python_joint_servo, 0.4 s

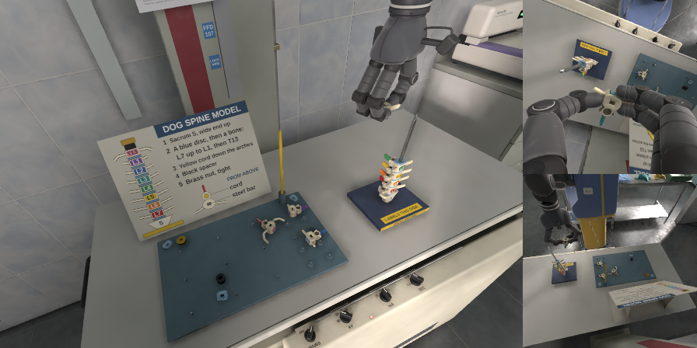R joints 140 44 -119 124 -77 33 64, 599 -237 331, 0 0 -100, -19 98 0, 18, tips 0 -21 158, 15 18 159, -15 21 160. Torso joints 654. Base. Camera 264 183 616, 69 -27 -67, -44 -89 -9
arm.servo_j([2.444, 0.764, -2.077, 2.171, -1.347, 0.573, 1.118])
arm.gripper.move(0.018)
arm.move_thumb(0.000, -0.021, 0.158)
arm.move_index(0.015, 0.018, 0.159)
arm.move_middle(-0.015, 0.021, 0.160)
torso.move(0.654)
base.move(0.000, 0.000, 0.000)

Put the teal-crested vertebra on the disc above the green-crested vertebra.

arm.servo_j([2.577, 0.850, -2.264, 2.177, -1.343, 0.572, 0.913])
arm.gripper.move(0.004)
arm.move_thumb(0.000, -0.017, 0.157)
arm.move_index(0.015, 0.017, 0.159)
arm.move_middle(-0.015, 0.015, 0.158)
